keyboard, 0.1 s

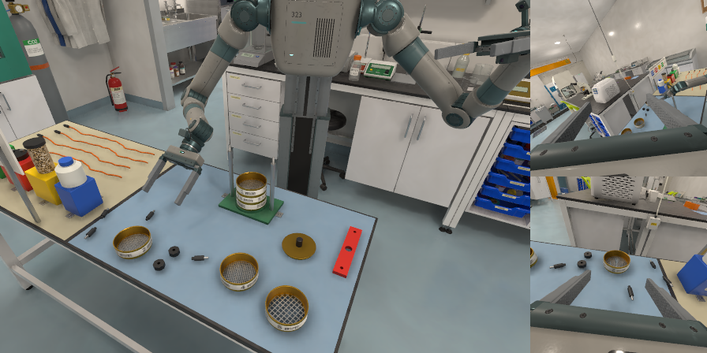R -323 616 772, -40 52 -76, -88 0 47, 128. L 463 155 734, -93 8 -37, -34 27 90, 128. Base. Camera 712, 1 57 82, 100 -2 0

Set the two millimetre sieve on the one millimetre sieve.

R> a6 f6 s17
